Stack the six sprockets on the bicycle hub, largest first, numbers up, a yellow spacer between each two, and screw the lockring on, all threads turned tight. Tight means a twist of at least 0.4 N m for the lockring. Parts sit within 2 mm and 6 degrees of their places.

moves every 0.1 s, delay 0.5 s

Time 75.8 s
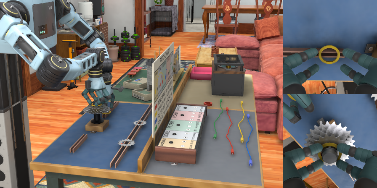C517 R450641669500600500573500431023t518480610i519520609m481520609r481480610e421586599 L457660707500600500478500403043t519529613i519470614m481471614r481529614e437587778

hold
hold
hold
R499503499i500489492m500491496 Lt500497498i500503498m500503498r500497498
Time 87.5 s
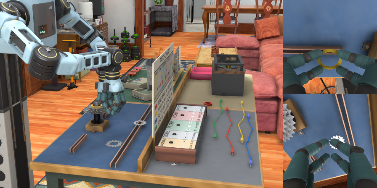C517 R471635637500600500581500441023t519479632i519518633m481520632r481482632e417575583 L457656707500600500477500403024t519520609i519480609m481479609r481520609e437585779

R499519488500523500500
R499518488500523500500
R500519488500523500500
R500518487500523500500
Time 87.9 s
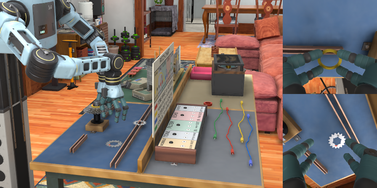C517 R471640634500600500567501425065t519459631i519540632m481540631r481460631e415577582 L457656707500600500477500403024t519520609i519480609m481480609r481520609e437585779

R500517488500522500500
R500515489500520500500
R500511493500514499500
R499507496
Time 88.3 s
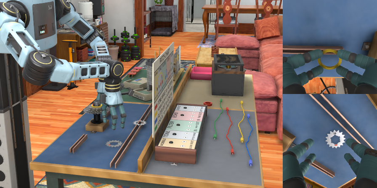C517 R471646630500600500546500411066t519459631i519541632m481541631r481459631e413579582 L457656707500600500477500403024t519520609i519480609m481480609r481520609e437585779

hold
hold
R499501500
hold
